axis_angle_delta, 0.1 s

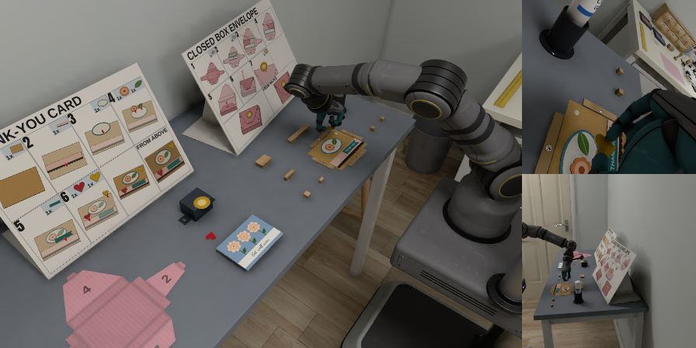R 477 -13 55, 0 0 -100, -40 -92 0, 9, tips 15 24 91, 15 53 92, 6 38 53. Base. Camera 46 822 765, 45 -57 -69, -78 -62 0

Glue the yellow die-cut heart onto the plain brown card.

position: 0.5 -4.9 -3.4; rotation: -0.03 -0.02 -1.00 13.0; gripper: 0.0; thumb: 0.0 0.7 -0.3; index: 0.1 -0.8 -0.4; middle: 0.0 0.0 0.0
base: 0.0 0.0 0.0
